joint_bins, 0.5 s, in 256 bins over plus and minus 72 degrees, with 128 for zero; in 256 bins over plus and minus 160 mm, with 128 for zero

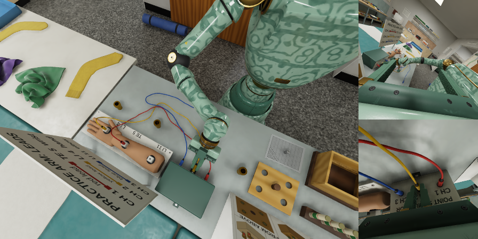R joints 44 43 -57 100 37 -82 96, 574 -285 57, 65 -18 -74, 29 96 2, 10. L joints 65 40 -38 88 -67 88 -61, 496 118 417, -17 -98 -7, -89 12 44, 110. Torso joints 327. Base. Camera 656 -313 737, -36 -12 -93, -24 97 -3

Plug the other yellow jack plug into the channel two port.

129 127 128 125 128 130 126 0 128 128 128 128 128 128 128 255 128 128 128 128
